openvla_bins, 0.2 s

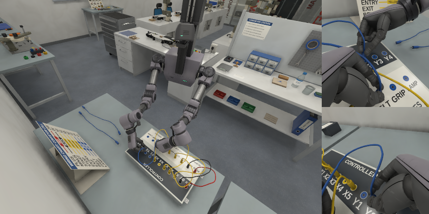R -106 275 929, 68 59 44, -30 77 -57, 0, tips 14 38 124, 21 54 125, 5 44 70, -11 40 62, -27 38 56. L -17 238 977, -28 12 95, 83 -47 30, 0, tips 14 -34 125, 21 -50 125, 5 -43 71, -11 -40 63, -27 -37 57. Base. Camera 936, 6 -73 -68

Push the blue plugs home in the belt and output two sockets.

128 130 132 128 128 128 0 128 128 127 127 127 128 128 128 127 128 128 127 128 128 128 129 130 132 128 128 128 0 128 128 128 128 128 128 128 128 127 128 128 126 128 128 127 128 128 128
